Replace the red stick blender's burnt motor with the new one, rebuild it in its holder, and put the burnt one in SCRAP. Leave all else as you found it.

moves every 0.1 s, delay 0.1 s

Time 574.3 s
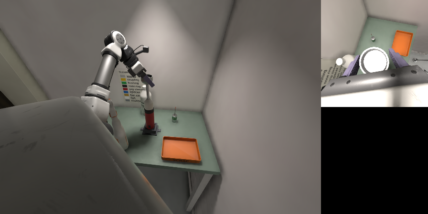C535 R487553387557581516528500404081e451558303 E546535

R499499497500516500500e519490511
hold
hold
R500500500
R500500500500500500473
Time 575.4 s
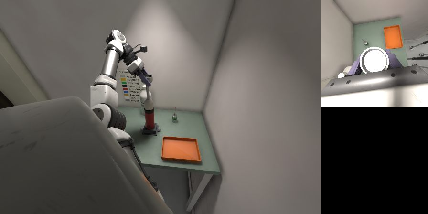C535 R487553385559581500500500400062e460551308 E546535

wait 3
R500500502500492500500e488498488
R500501504500482500500
R499501505501472501500
R498501505501467501500
R497502506500464501500
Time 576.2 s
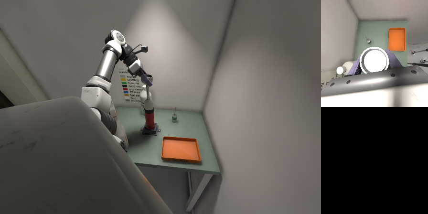C535 R487553387558581512521500402062e452552302 E546535

R497502506500464501500
R496502506500464501500e482496474
R495502505501464501500
R495502505501463501500
R494502504500463501500
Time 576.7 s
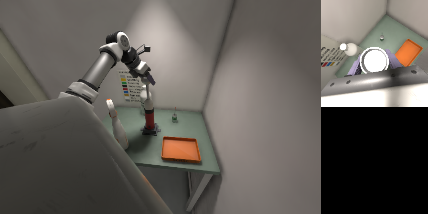C535 R486553389540581544575499433062e441551288 E546535

R494502503500463501500e501483488
R493502502500464501500e503493499
R493502502500464502500e506499509
R493502502499463502500e510499515
R493501500499463502500e513497518
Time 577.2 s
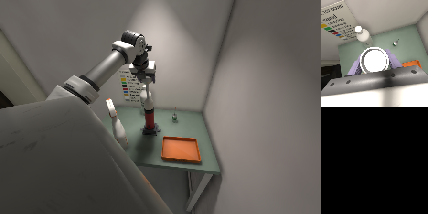C535 R483552390507581559600499491062e441545284 E546535

R493501499500463502500e516498521
R493501498500463501500e519495522
R494500498499464501500e522494523
R495500498499469502500e521495521
R496500498500476502500e518496517
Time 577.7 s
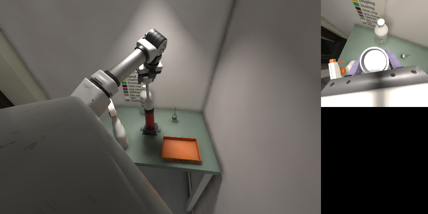C535 R480552390471581551586499552062e449543294 E546535

R497500498500486501500
hold
hold
hold
R500496500
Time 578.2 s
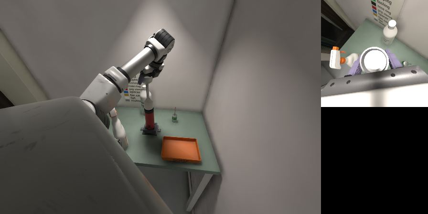C535 R479552389460581543572499570062e454542298 E546535

R500492500e504501505
R500492499
hold
hold
hold
R501492500e504501505
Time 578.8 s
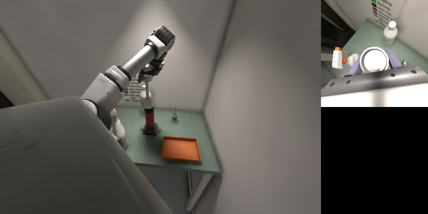C535 R479550389459581542572500570062e454543299 E546535

R501484500e507498506
R501478500e509497507
R502477501e511498508
R513483507500503500500e515499512
R525491514500507500500
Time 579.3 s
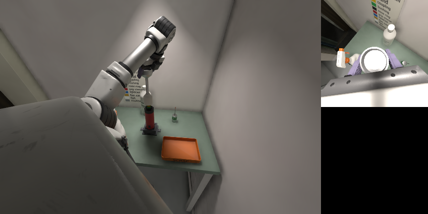C535 R480543389460581542572500569062e458542302 E546535

R540500521500512501500
R549506524501514500500
R553511526501515500500
R553514527500515500500
R552517527500515500500
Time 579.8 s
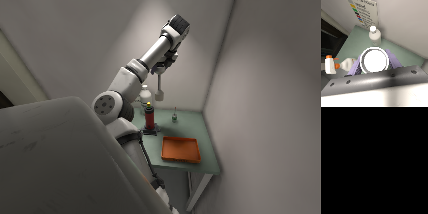C535 R499543399468581549584500554062e469542310 E546535

R552519526500515500500
R550521525500515500500
R550523524500516500500
R549526524500516500500
R548529523500515500500
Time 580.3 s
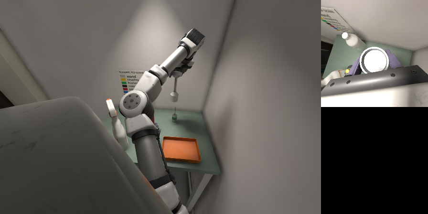C535 R525553412482581556595500531062e483547319 E546535

R546532522500515500500
R544535521500515499500
R541538519500516499500
R537542518501516500500
R533547515501515500500
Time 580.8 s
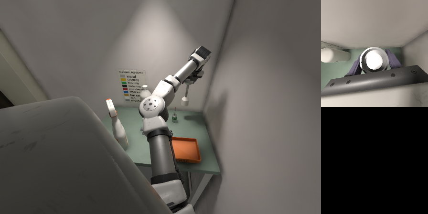C535 R549570423498581558600500504062e495556325 E546535

R528550513500515500500
R521552509499515500500e502534505
R513551505500514500500
R507541502500509500500
R502527501500505500500
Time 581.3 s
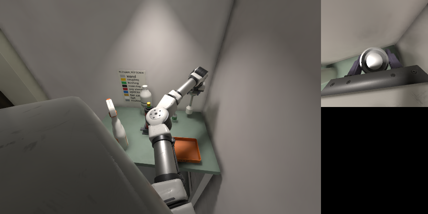C535 R562595429512581557598500478062e498571329 E546535

R500517499
R499513499
hold
R500507500
hold
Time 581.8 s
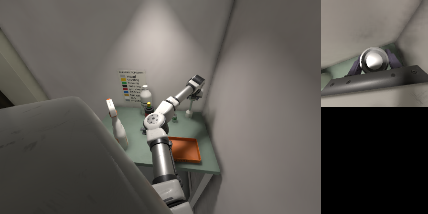C535 R562603429515580557597500474062e496576329 E546535

hold
R501507501499500500519
hold
hold
hold
hold
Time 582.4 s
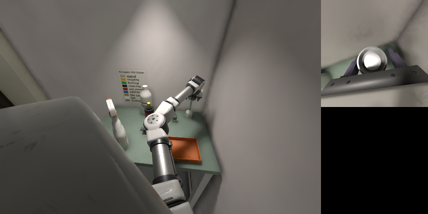C535 R562605429516581557597500474081e495577328 E546535

hold
hold
hold
hold
R497489491
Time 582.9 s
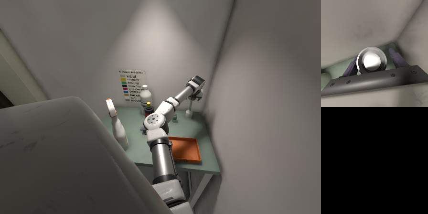C535 R562604429515581557597500474081e496577329 E546535

R495479481
R491468472499500501500
R487465468497501501500
R476467468493503502500
R464473470490505503500
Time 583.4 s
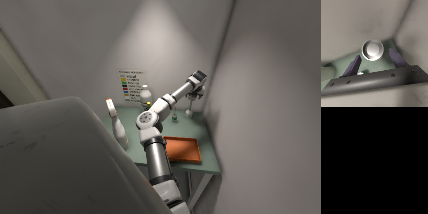C535 R559593419515582556596500474081e488572327 E546535

R454479473488506503500
R450483475488506503500
R448486477488506504500
R447487478488506505500
R445489479488506505500
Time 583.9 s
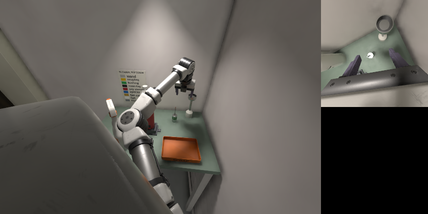C535 R537582406515591539593500464081e474565320 E546535

R445491479488506505500
R444492480488506505500e480484484
R444493480489506505500e479474480
R443495480489506505500e481475480
R444498480489506506500e484477480
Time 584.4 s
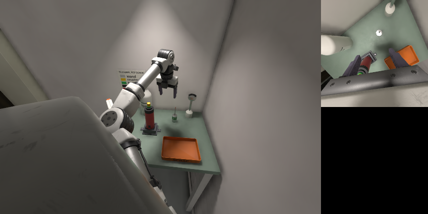C535 R509578395510598519589500454081e463558312 E546535

R446504481489505506500e486486483
R451509482491505506500
R465518486493504504500
R479524492495503503500e491500492
R492525497497502502500e495499495
